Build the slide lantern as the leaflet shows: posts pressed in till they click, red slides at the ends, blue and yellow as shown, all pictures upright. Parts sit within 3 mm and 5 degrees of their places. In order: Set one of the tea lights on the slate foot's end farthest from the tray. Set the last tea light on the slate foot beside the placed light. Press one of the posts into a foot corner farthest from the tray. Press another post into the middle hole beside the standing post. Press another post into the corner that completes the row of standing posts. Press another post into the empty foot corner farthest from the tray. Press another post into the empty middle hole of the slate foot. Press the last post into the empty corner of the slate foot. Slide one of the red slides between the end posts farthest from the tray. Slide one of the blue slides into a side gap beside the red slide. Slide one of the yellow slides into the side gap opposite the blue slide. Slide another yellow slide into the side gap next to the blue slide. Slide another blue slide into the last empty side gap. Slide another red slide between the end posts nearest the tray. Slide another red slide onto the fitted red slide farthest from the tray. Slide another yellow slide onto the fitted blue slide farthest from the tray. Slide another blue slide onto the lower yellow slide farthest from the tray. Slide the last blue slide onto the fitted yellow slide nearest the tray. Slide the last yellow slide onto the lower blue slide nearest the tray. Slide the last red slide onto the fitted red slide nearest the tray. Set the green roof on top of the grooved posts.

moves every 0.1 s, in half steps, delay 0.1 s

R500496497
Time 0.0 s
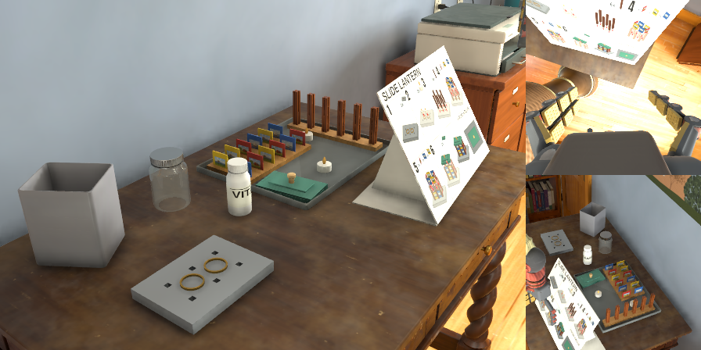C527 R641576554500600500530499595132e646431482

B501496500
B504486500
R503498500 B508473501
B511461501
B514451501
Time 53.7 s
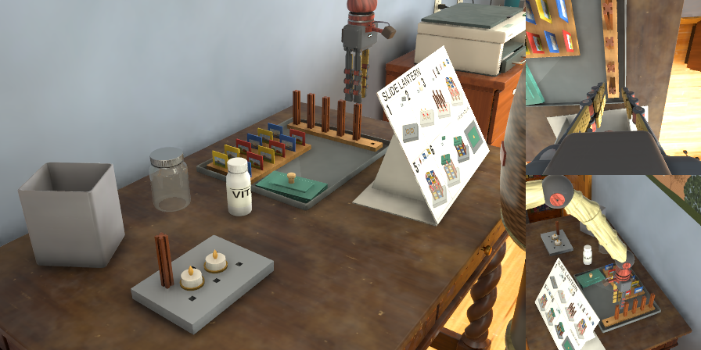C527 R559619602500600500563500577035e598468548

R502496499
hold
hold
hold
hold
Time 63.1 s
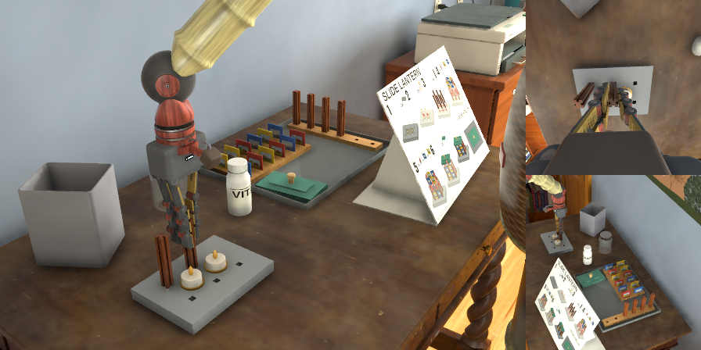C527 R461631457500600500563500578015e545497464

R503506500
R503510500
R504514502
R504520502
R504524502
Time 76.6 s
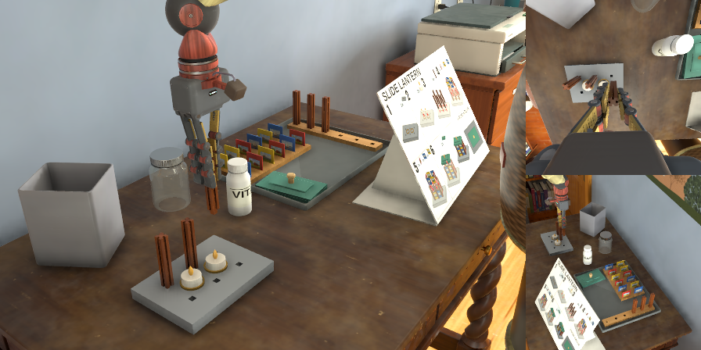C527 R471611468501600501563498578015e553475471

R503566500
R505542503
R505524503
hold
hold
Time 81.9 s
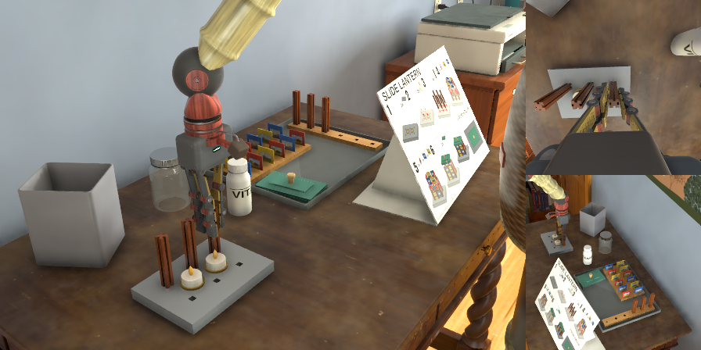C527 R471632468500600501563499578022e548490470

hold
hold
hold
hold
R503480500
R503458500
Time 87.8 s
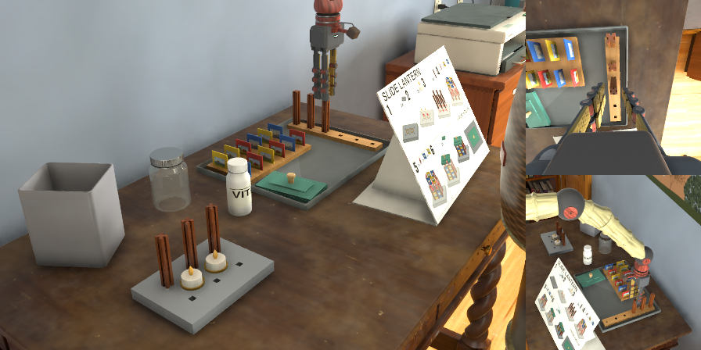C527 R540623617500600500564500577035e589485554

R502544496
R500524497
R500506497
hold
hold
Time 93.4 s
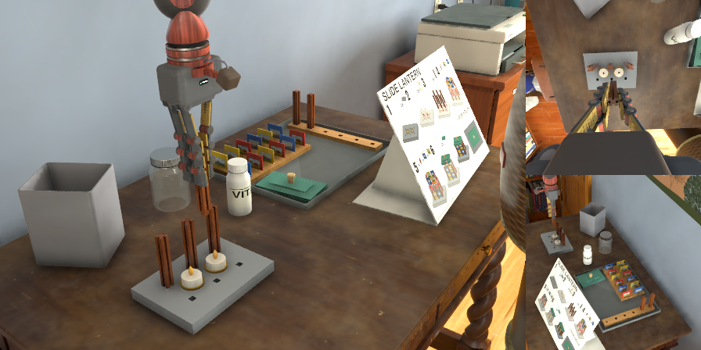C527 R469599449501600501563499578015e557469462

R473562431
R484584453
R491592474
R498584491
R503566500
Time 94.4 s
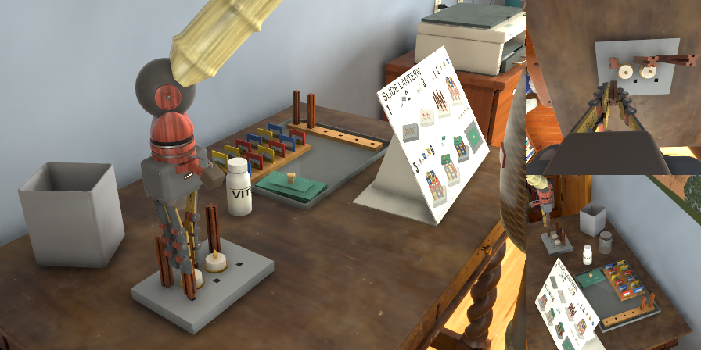C527 R463628435500600500563500578015e547496452

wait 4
R504496505
hold
hold
R504494502
hold
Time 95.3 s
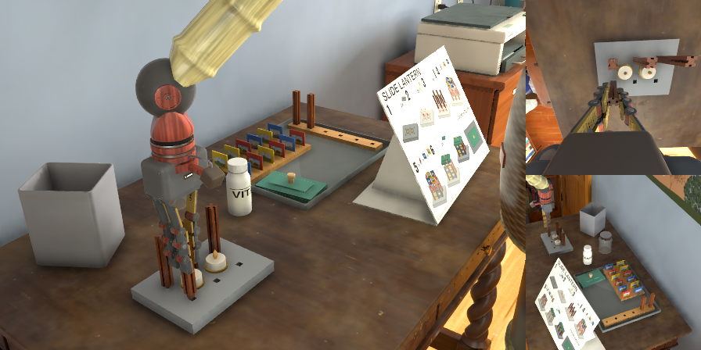C527 R463628435500600500563500578015e547496453

hold
hold
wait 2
R504502502
R504508502
R504510502
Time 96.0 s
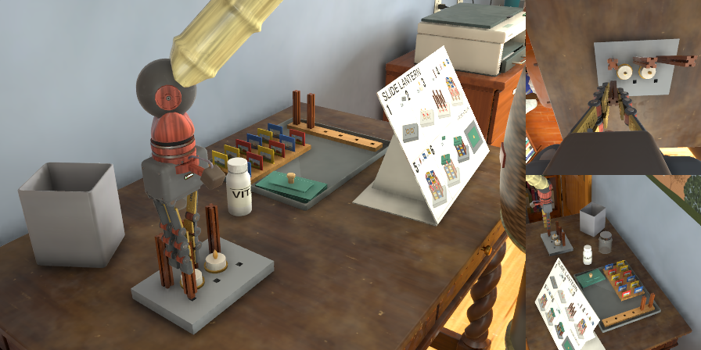C527 R464629435500600500563500578015e547496453

R501508502
hold
R504498502
hold
hold
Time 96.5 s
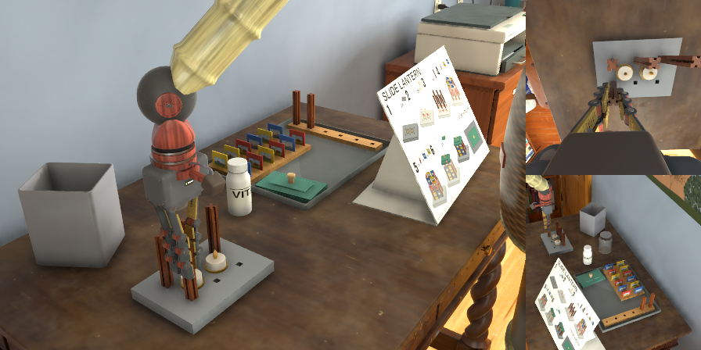C527 R464631435500600500563500578015e547498453

R503500500
R503506500
R504512502
R504518502
R504524502
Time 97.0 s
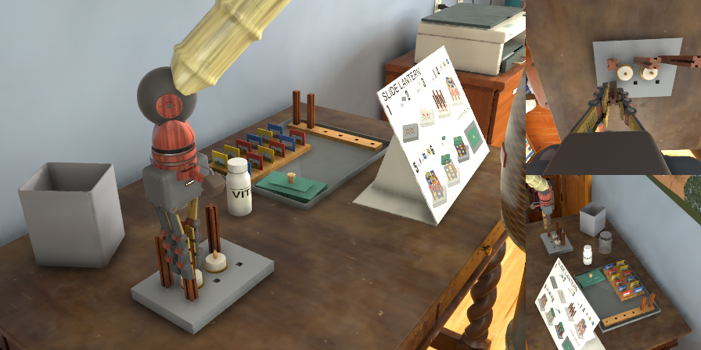C527 R464631435500600500563500578015e546499452

R504528502
hold
hold
R503516500
hold
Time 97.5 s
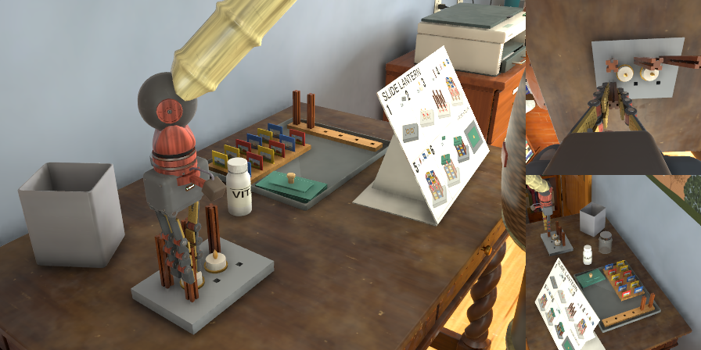C527 R464633435501600500563499578015e546501452

R503512500
R503508500
R503502500
R503496500
R503492500
R503490500
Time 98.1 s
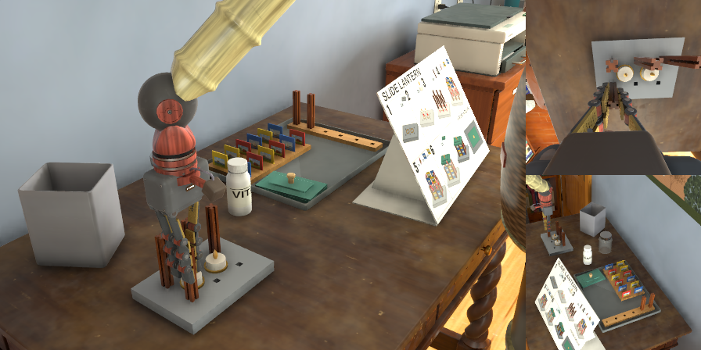C527 R464633435500600500563500578015e546500452

hold
hold
R503492500
R503496500500500500517
hold
hold
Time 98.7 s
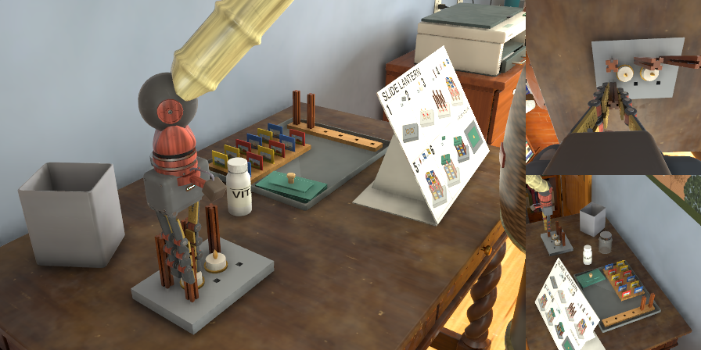C527 R464633435500600500563499578015e546500452

hold
hold
hold
hold
hold
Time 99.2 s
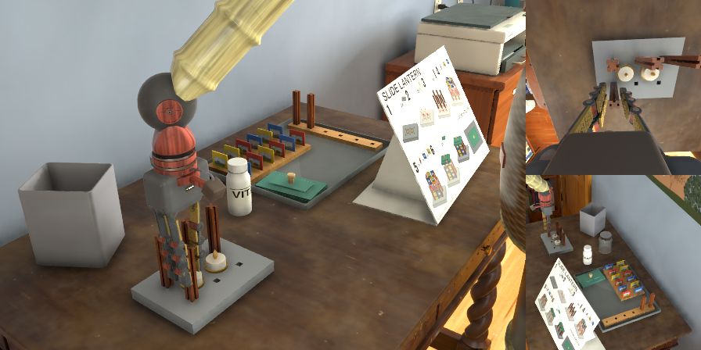C527 R464633435500600500563499578032e546500452

hold
hold
R503480500
R503460500
R501430502
R505410506500500500503
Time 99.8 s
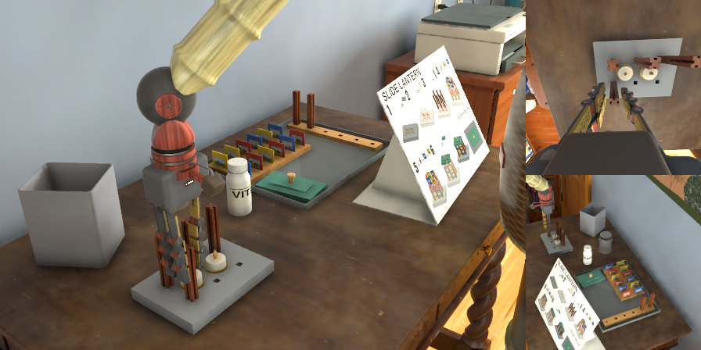C527 R463629435500600500563500578032e547497452

R508400522
R518408543
R527438569
R535468591
R540492603
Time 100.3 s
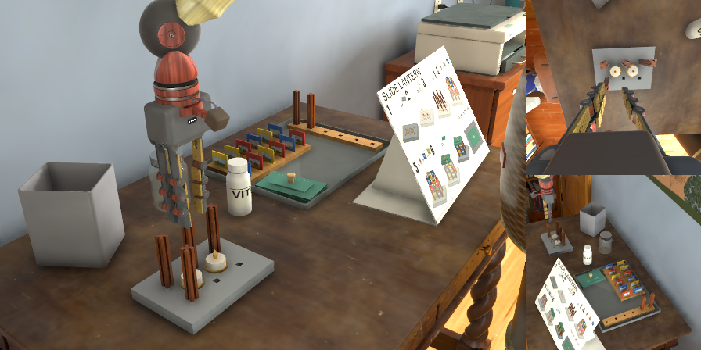C527 R466608443499600500563500578035e553478458

R537494602
R539496601
R539494601
R540496603
R540496603
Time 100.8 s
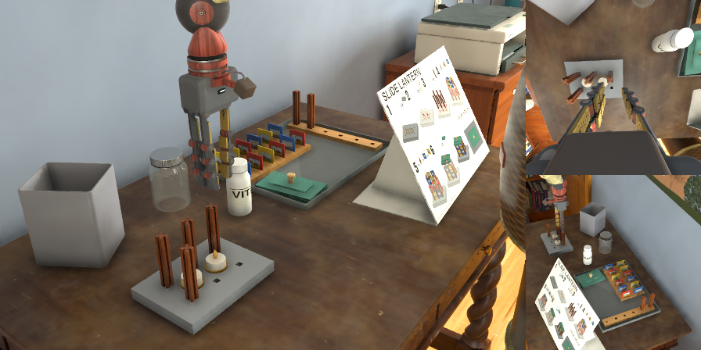C527 R476607471500600500563500578035e557469472

R540496603
R539496601
R539496601
R540498600500502500500
R539496601
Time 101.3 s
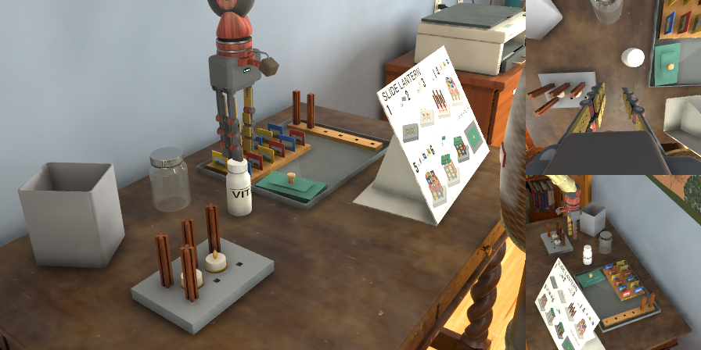C527 R486607498500600500563500578035e561465487

R539496601
R539496601
R537496602
R537496602
R539496601
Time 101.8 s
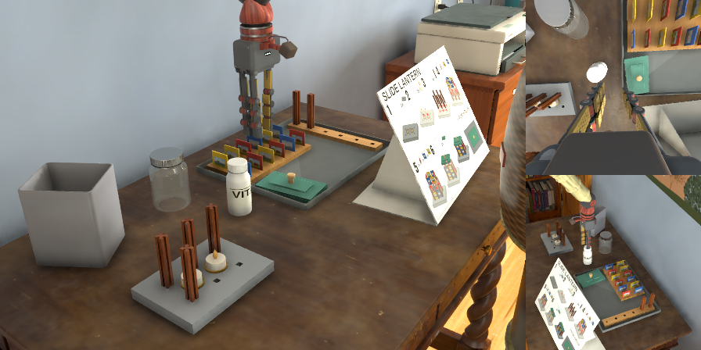C527 R495607525500600499564500577035e566463502

R539496601
R539496601
R539496601
R539496601
R539498598
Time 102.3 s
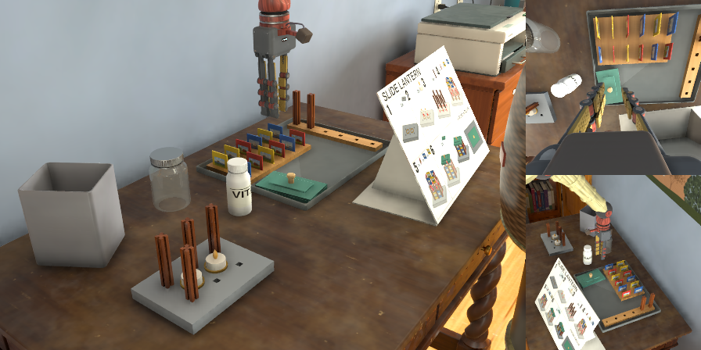C527 R505607552500600499564500577035e572464517

R537498600
R537496600
R539496598
R538496597
R538496597
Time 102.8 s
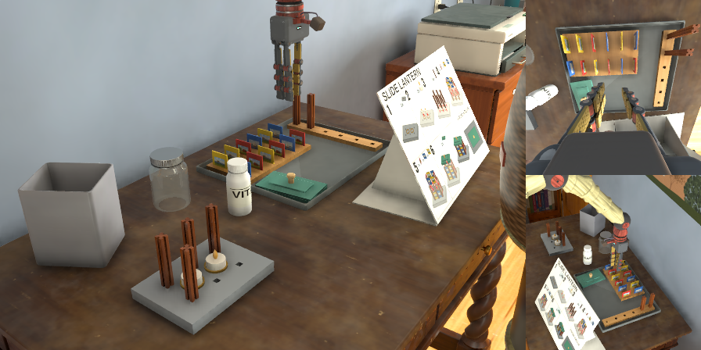C527 R515607580500600499564500577035e577468531

R536496598
R536496598
R538498597
R538498597
R535510591
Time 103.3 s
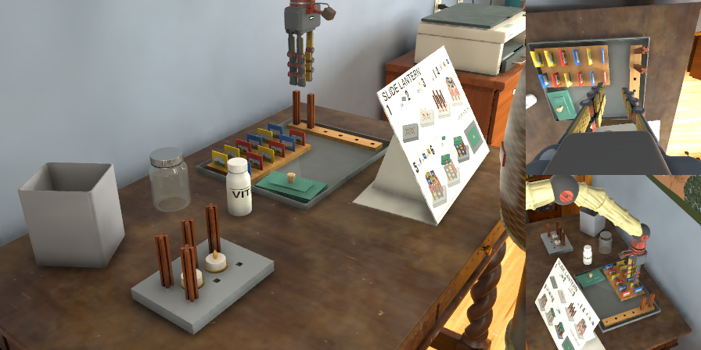C527 R524607607500600499564500577035e583476545

R530524582
R521542553
R511548525
R504538502
R502520496
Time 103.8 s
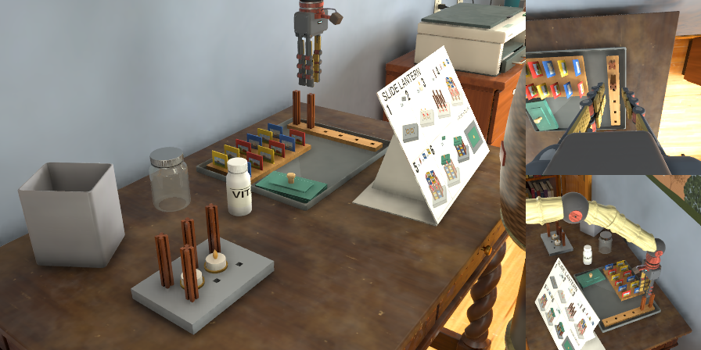C527 R531616626501600499564500577035e586489556

hold
R502500496501500502500
hold
hold
hold
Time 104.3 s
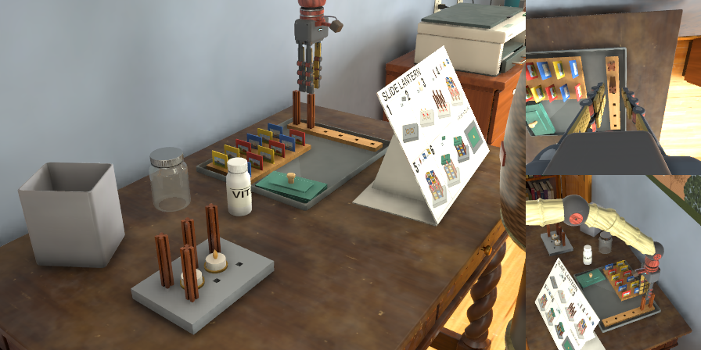C527 R531619625500600500564500577035e585491556

hold
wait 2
R502496493
R501496492
hold
hold
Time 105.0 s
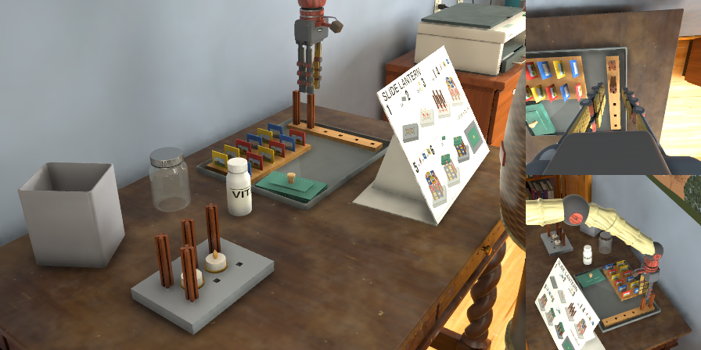C527 R531619625500600500564500577035e585491556

hold
R502512499500500500493
R502532499
R503552497
R502556499
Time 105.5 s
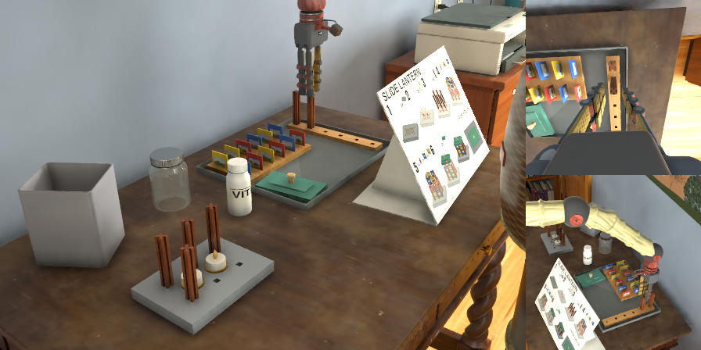C527 R531623625500600500564500577035e585494557

R502544496
R500524497
hold
R503500495
R503496497
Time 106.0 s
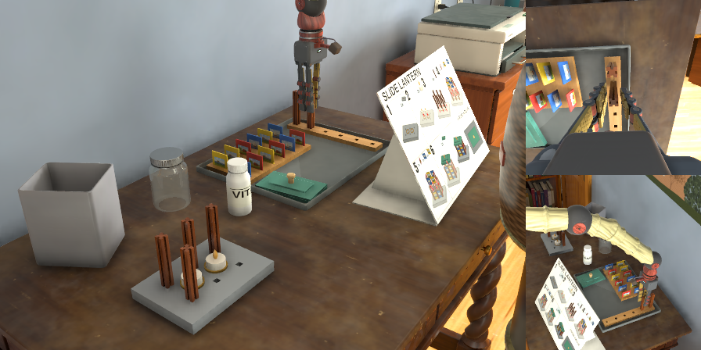C527 R530633625500600500564500577028e584502558

R503496497500500500472
hold
hold
hold
hold
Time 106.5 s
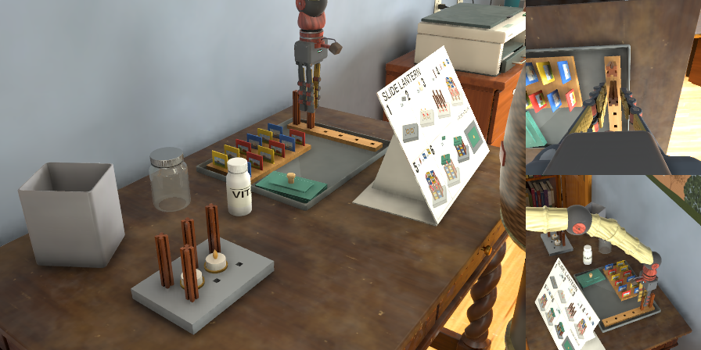C527 R531633625500600500564500577026e584502558

hold
hold
hold
hold
hold
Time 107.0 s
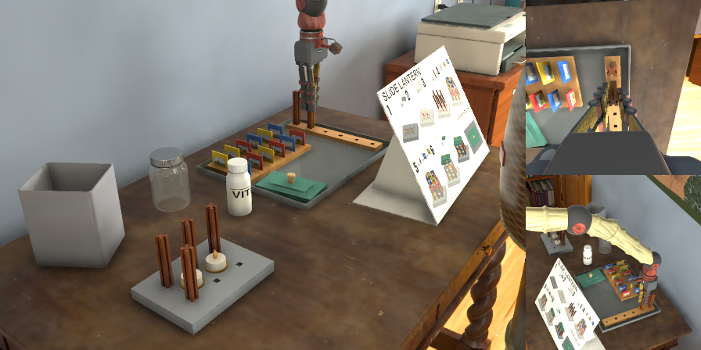C527 R531633625500600500564500577015e584502558

R500480497
R500458497
R500426497
R502404496
R500390487
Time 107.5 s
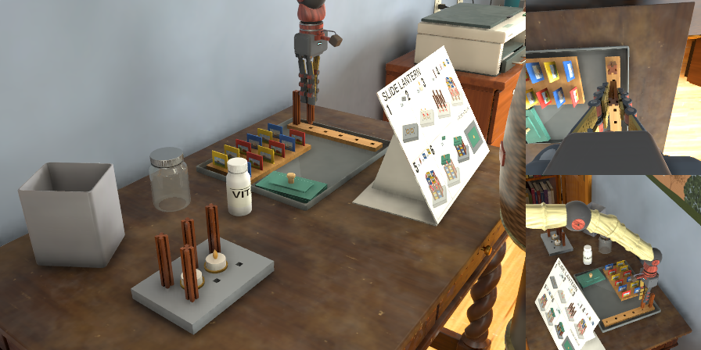C527 R530626625500600500564500577015e585495557

R494392474
R484406450
R478422427
R473448410
R470468400
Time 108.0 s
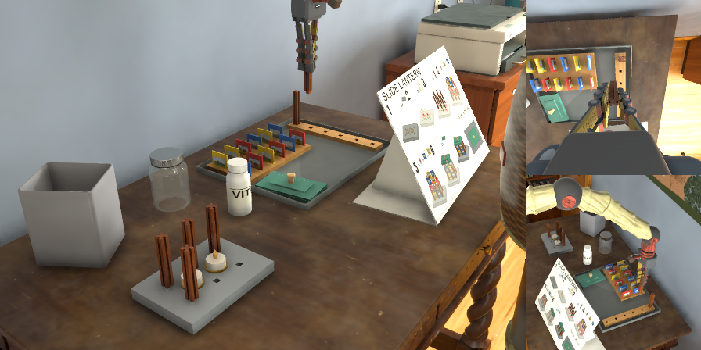C527 R527601615500600501564500577015e586474548

R469488392
R466494395
R467498394
R467496394
R469494392
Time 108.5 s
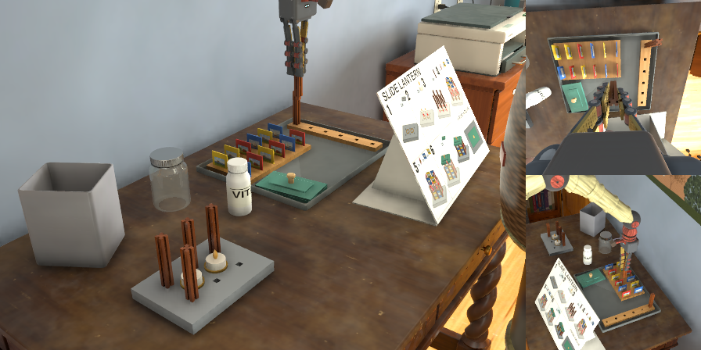C527 R518597588500600501564499577015e582464533

R469494392
R469496392
R467498394
R466496395
R466496395
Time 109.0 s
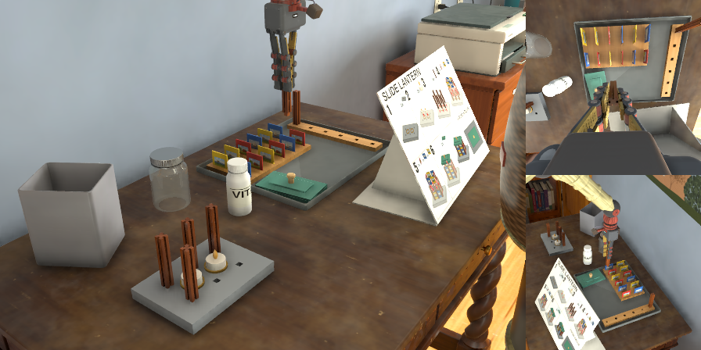C527 R510597560500600501564499577015e577458519

R469498395
R469496395
R469496395
R469496395
R469496395
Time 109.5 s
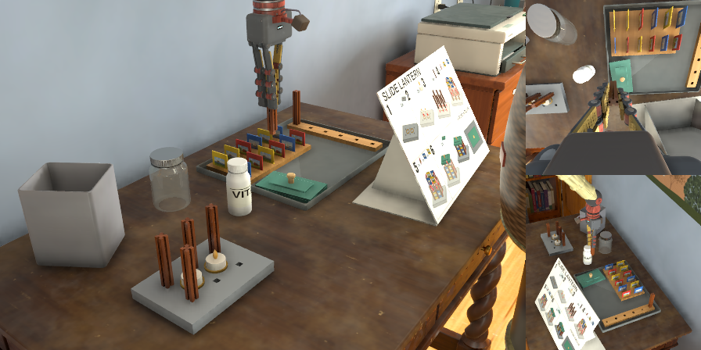C527 R500597532500600501564499577015e572456504

R467496397
R469496398
R469496398
R469498398
R469498398
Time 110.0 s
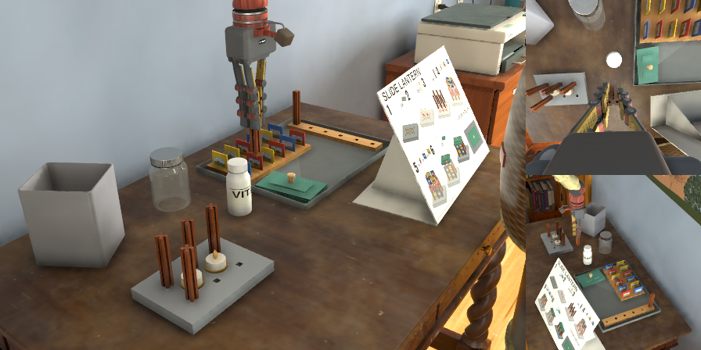C527 R491597503500600501564500577015e568456489

R469496398
R469496398
R470498400
R469498398
R469504398
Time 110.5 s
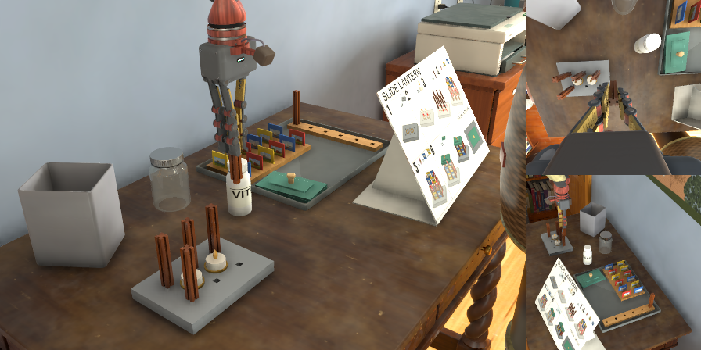C527 R482597475500600501564499577015e563460475

R471516401500500500500
R473538413
R478562427
R487584451
R495592473
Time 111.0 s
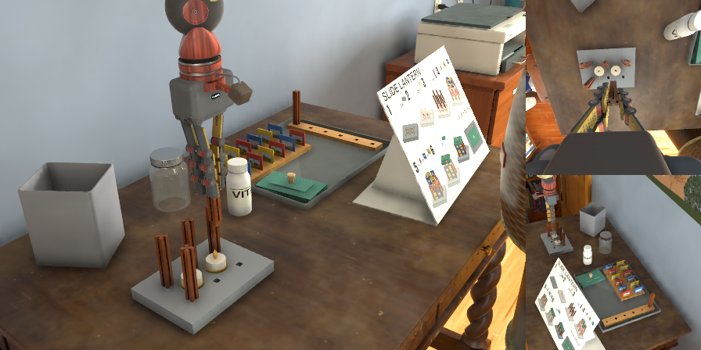C527 R474606450501600501564498577015e556472461

R501584492
R503566500
R504542505
R504524505
R503508503
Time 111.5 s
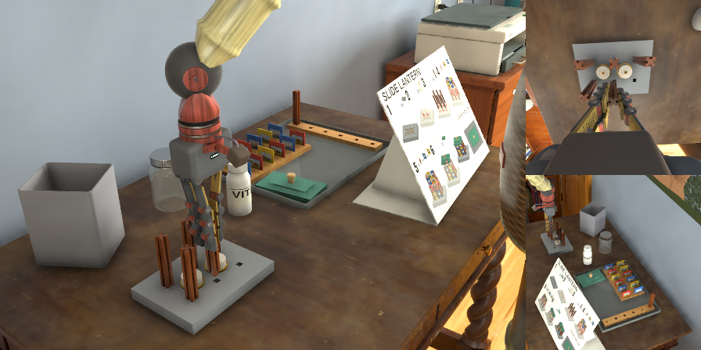C527 R473626446501600500564499577015e550486458

hold
hold
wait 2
R503496503
R505496506
R505496506
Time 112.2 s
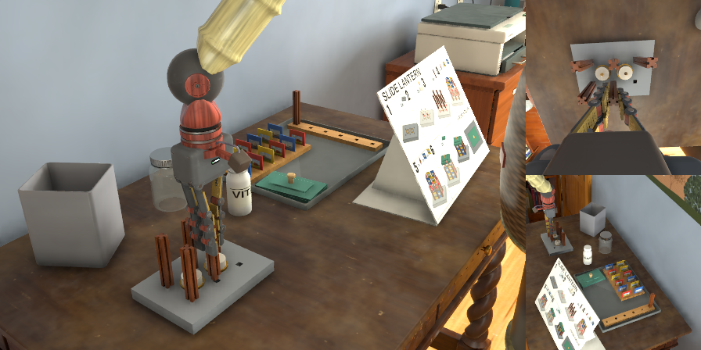C527 R473628447500600500564500577015e550487458

hold
hold
hold
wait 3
R503500500
R504506499
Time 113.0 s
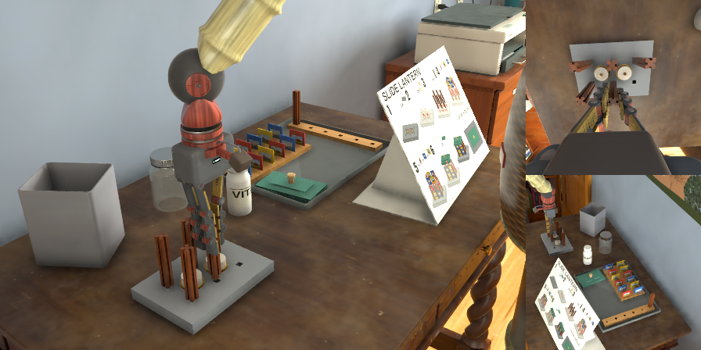C527 R473628447500600500564500577015e550487459

R504510499
R506508500
R504508502
hold
hold
